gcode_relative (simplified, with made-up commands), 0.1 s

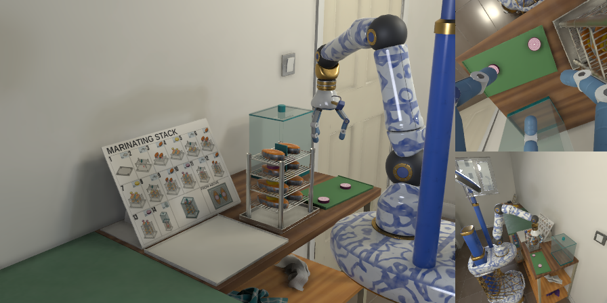R 414 -169 224, 0 1 -100, 85 52 0, 82, tips 0 -54 147, 42 24 147, -39 22 145. Base. Camera -463 1278 704, 63 -71 -30, -75 -66 -1

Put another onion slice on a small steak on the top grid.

G91 G1 X-2.0 Y-15.2 Z-18.1 A-0.1 B-0.1 C-0.2 S63.6
M100 (thumb) 0.0 2.4 0.0
M100 (index) -2.9 -1.5 -4.2
M100 (middle) 3.3 -1.9 -3.3
